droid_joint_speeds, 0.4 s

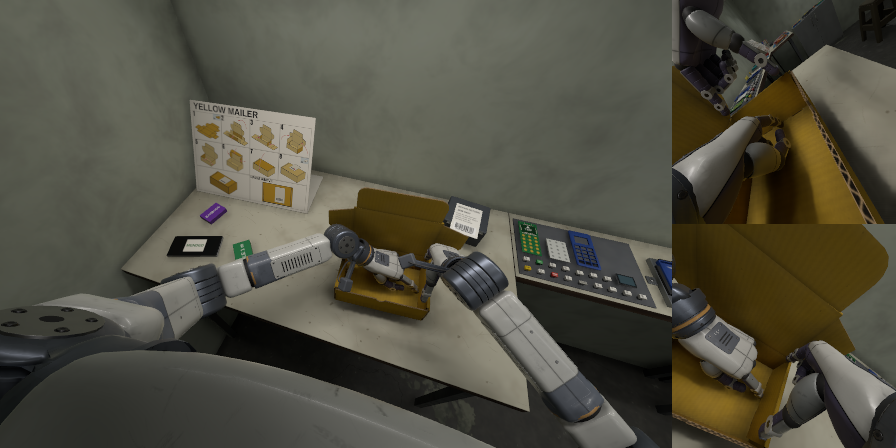R joints 21 29 -46 122 10 -87 53, 465 -96 959, -1 7 -100, 100 3 0, 70, tips 16 -12 123, 15 102 125, 7 44 74, -10 40 66, -22 39 59. L joints 28 24 -55 87 71 -48 -48, 465 -24 853, 3 -21 -98, -16 96 -22, 0, tips 32 -78 94, 29 -116 119, 5 -40 64, -10 -38 59, -22 -37 54. Torso joints 828. Head 18 52. Camera 121 23 1533, 59 19 -79, 31 -95 0

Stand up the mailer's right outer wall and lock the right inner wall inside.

[0.00, 0.00, 0.00, 0.00, 0.00, 0.00, 0.00, 0.27, 0.000, 0.000, 0.000, 0.000, 0.000, 0.000, 0.000, 0.000, 0.000, 0.000, 0.000, 0.000, 0.000, 0.000, 0.000, 0.00, 0.00, 0.00, 0.00, 0.00, 0.00, 0.00, 1.00, 0.000, 0.000, 0.000, 0.001, 0.011, 0.002, 0.000, 0.000, 0.000, 0.000, 0.000, 0.000, 0.000, 0.000, 0.000, 0.000, 0.00, 0.00]
